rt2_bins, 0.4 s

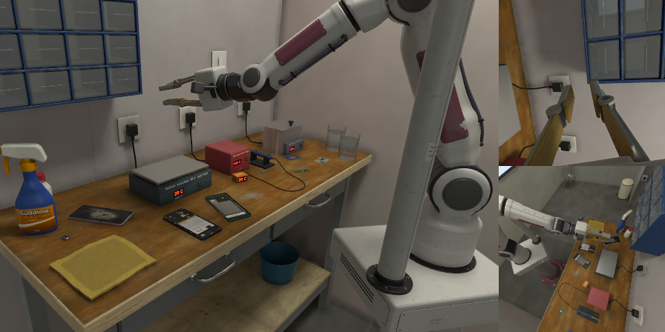R 402 594 1166, 65 72 -23, 9 23 97, 26. Camera -583 601 1354, 90 -22 -37, -21 -98 5

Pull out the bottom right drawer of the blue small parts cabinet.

0 144 163 137 157 117 122 209
